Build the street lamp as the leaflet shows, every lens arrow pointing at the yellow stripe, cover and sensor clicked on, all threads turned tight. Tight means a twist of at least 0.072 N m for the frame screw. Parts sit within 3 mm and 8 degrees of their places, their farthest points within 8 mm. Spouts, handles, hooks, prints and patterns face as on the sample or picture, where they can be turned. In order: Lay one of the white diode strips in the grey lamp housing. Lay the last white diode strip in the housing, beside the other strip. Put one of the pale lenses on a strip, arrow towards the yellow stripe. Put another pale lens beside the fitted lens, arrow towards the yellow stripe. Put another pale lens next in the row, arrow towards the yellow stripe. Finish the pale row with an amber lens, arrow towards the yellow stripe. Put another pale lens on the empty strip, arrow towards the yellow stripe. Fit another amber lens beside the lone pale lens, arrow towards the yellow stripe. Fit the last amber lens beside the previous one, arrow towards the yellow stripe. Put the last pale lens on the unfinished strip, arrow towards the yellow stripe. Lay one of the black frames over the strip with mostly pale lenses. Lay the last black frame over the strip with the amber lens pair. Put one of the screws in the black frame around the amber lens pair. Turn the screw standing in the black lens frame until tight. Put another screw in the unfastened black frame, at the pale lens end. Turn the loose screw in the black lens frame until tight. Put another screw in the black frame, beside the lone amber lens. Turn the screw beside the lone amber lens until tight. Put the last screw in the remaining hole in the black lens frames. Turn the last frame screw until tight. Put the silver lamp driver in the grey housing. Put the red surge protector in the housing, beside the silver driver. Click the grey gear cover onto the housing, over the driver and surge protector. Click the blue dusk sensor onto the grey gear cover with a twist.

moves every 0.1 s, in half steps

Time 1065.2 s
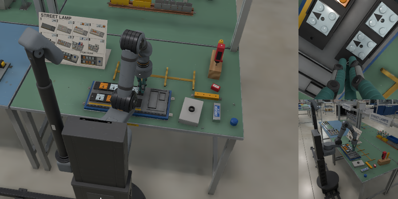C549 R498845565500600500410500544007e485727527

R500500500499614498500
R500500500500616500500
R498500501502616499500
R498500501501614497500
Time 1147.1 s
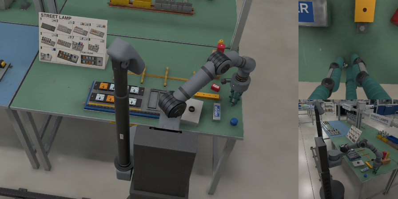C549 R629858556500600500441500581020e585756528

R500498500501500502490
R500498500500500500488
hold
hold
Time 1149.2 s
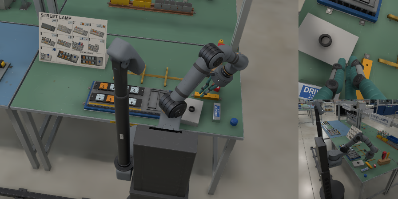C549 R578835551453588507431458558011e571738519

R384498490516482533500
R384496490516484533500
R384496490516484533500
R385496487518484532500
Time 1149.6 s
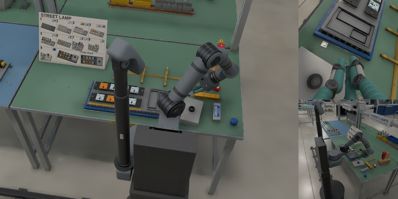C549 R553835549433573510437436543011e569737519

R385496487518486532500e493516513
R386496489518488532500e497522518
R384496490520488531500e498528521
R388496489522490531500
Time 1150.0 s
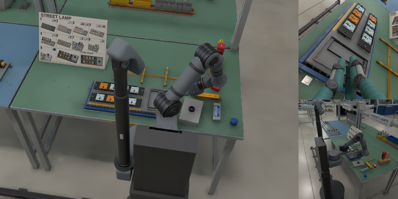C549 R528834546417554512450417527011e567741523

R388496489522490531500
R390496490522492529500
R398504490521494527500
R414514491517496522500
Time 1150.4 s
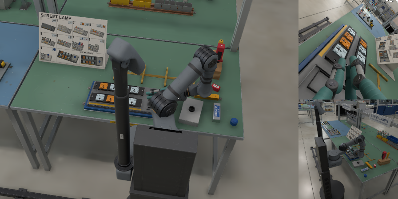C549 R505834544406532514469405509011e569751530

R444528494510496514500
R474538496506498506500
R491528497
hold
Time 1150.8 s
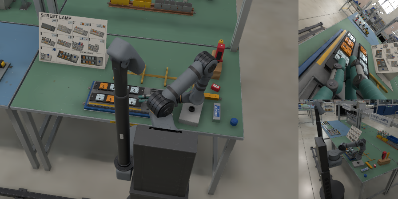C549 R496840543404524514477403503011e571764535

hold
hold
hold
hold
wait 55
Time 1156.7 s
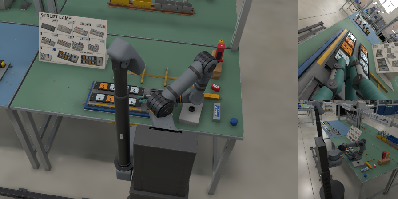C549 R496840543404525514476403504011e571763535

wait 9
R500504500
R502506499
R502508499
R499508498
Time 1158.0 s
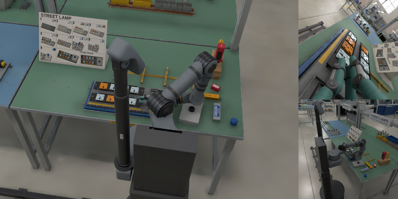C549 R497841543404525514476403503011e571764535

R499506498
R499506498
R500506500
hold
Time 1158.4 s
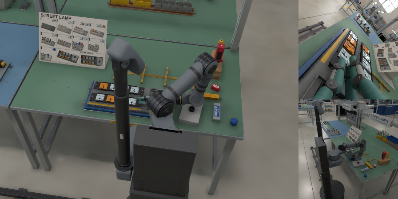C549 R496843542404525514476403504011e572766535

R500504500
R500506500
R500506500
R500506500
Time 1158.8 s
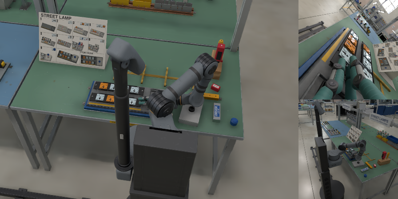C549 R496844542404525514476403504011e572767535

hold
hold
hold
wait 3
R500500500500500500510
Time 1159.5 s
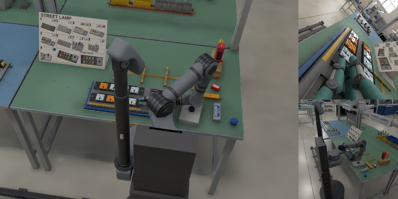C549 R496844542404525514476403504011e572767536

R500500500500500500504
hold
hold
R504500499500500500504
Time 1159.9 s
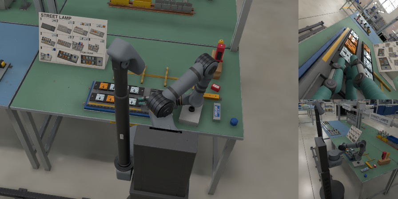C549 R497844542404525514476403504015e572767536

R512496498
R518486498502500499500
R514474498505498496500
R504472499517494488500
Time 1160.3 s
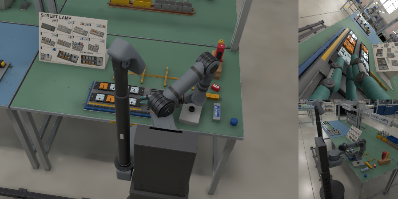C549 R500840542405526514473404500019e573763533

R496480499538486476500
R494488500554478466511
R494494500560474463500
R494498500560470463500e396442455
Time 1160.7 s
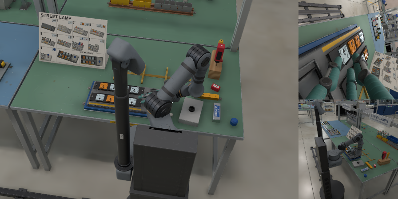C549 R499838542410543513456418464026e560748529

R494498500558466463500
R493498498555462462500e398454456
R498500501553458463500
R496500499551454463500
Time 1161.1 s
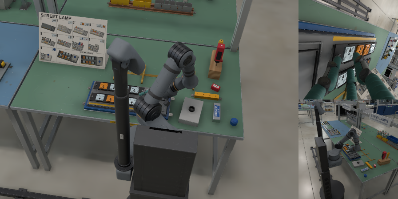C549 R498837542424564511457462418030e538738519

R494500500549452462500
R496498499543452464500
R496498499538452467500
R496498501533454471500e435488466
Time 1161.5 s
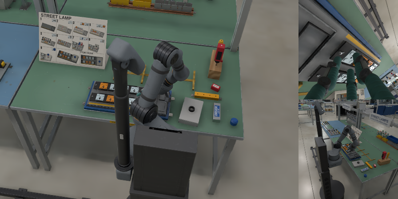C549 R497837542439579508485499401030e521730511

R498500501525462478500
R497500499517472482500
R502500499514476485500
R502498499514476485500e460542437
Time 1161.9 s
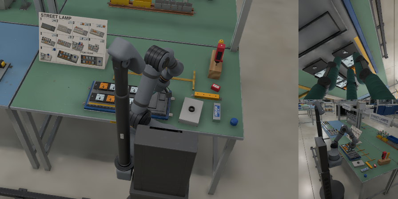C549 R497837543449586507509513401030e511731504

R499498496516472485500e470544436
R499498496517466480500e476536443
R500500500510474486500
hold
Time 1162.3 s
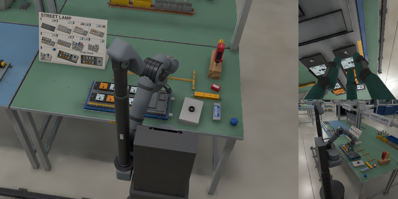C549 R496836542456590506529520406030e506737494

hold
hold
hold
hold
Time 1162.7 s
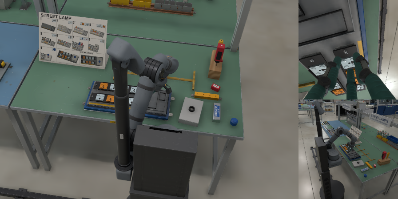C549 R496836542457590506529520406030e506737494

R503498501494512494500
R505492503486528488500
R508488504480544483500e472474498
R510486505476556478500e466470500
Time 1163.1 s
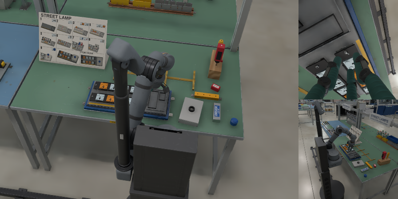C549 R498834543467594505506507400030e502734494

R513484507478562475500e467474495
R512482505480562475500
R511486503485552479500
R508492504491538486500
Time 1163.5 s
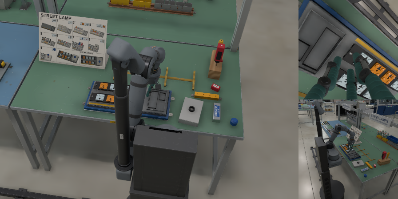C549 R500831544484599503466497406030e496730492

R505496503496520493500
hold
hold
R500500500500500500500
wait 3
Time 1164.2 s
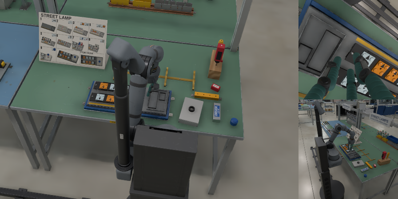C549 R500831544487599502460497408030e495730492

B500505500
B500514500
B500524500
B500534500
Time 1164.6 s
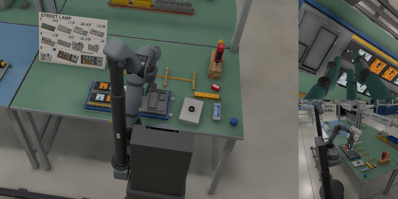C549 R495831545486599502461497408030e490730493

B500543500
B500550500
B500556500
B499561499
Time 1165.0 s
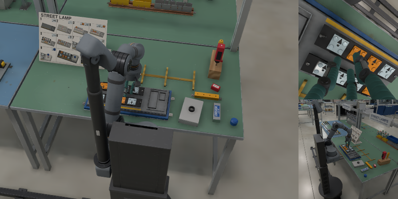C549 R474831548486599502461497408030e469730496

B499565499
B500567500
B500568500
B499568500
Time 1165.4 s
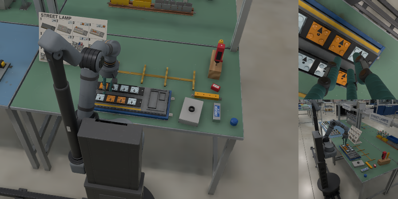C549 R445831553487599502460497408030e440730500

B499565500
B500561500
B500556499
B500550499
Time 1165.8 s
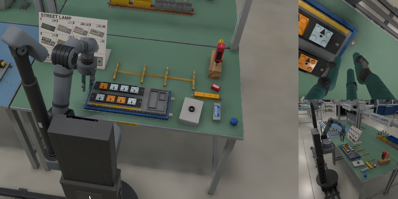C549 R421831556487599502460497408030e413730504

B500543500
B499534500
B499524500
B500515500
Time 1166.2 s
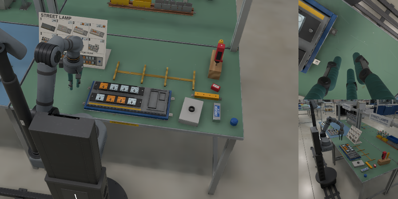C549 R403831558487599502460497408030e398730506

hold
hold
hold
R500500500
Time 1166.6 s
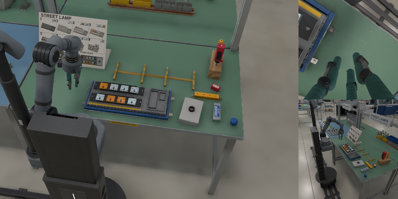C549 R402831559487599502460497408030e397730507

hold
hold
hold
R502500499500502500500
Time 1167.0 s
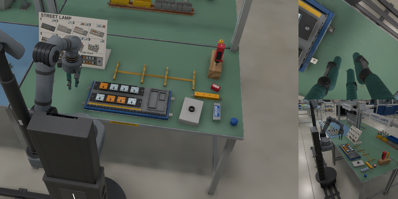C549 R402831559486599502460497408030e397730507

R512500498498516501500
R526498496496534499500
R542498493493552498500
R551498490491564499500
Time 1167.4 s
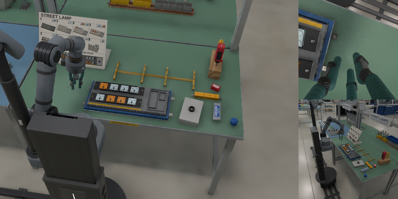C549 R408831558488599503435494424030e398730507

R556496491489570499500
R556496493489572499500
R558496492491572499500
R558496490491572499500
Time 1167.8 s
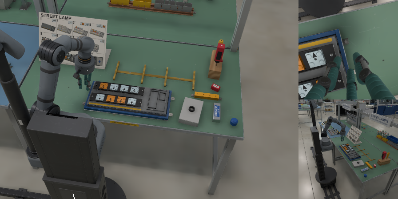C549 R421830556489599502405490470030e403729508

R558498490491572499500
R558498490493572498500
R558498490493574498500
R556496491493574498500e525508507
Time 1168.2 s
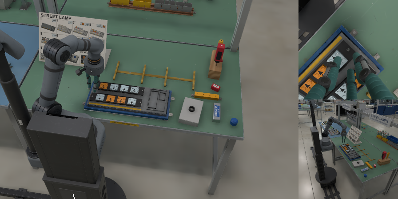C549 R434829554491600502404490525030e408729510

R556496493493572498500
R558496490492572496500
R558498490493572498500
R556498491493572498500
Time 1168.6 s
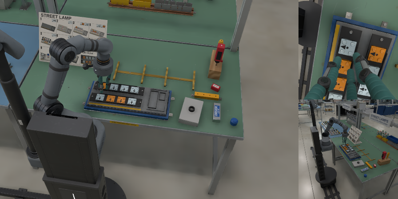C549 R446828552492600501431494572030e413730512

R558496490493574498500
R558496492495574497500
R556498493495572497500
R556496491495572497500
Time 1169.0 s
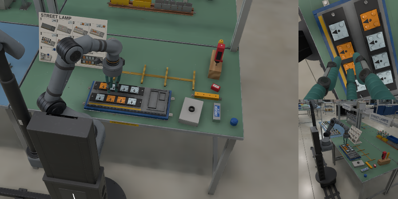C549 R459828550494600501479498598030e420731514

R558496490495574497500e529512506
R558498490495574497500
R556498491497572497500
R558496492497572497500
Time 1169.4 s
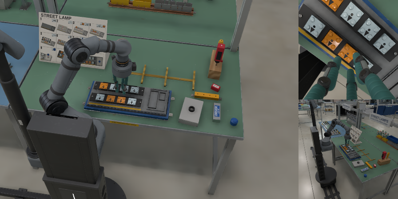C549 R471827548496600501534501594030e427733516

R558496492497574497500
R558498490497574497500
R556498491497572497500
R558498490497572497500
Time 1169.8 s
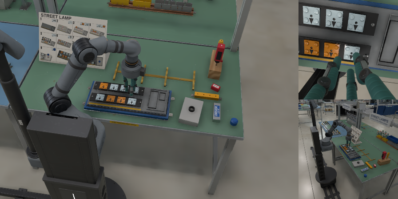C549 R484826546498600500579502562030e435735519

R558506490499574496500
R554516492499570496500
R544534495499558498500e535528506
R534548496499542498500
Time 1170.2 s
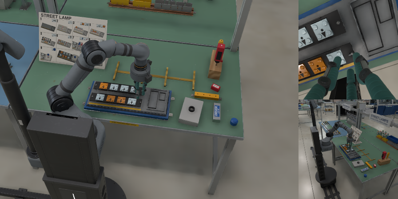C549 R495832544499600500598501518030e443739521

R518554497499522498500
R506550498499508498500
R500530500
hold
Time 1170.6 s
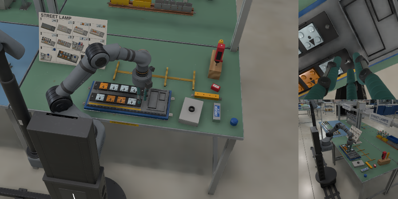C549 R497840544499600500599501511030e447744522

hold
R500500500502500499491
R504502499
R507504496500498500500
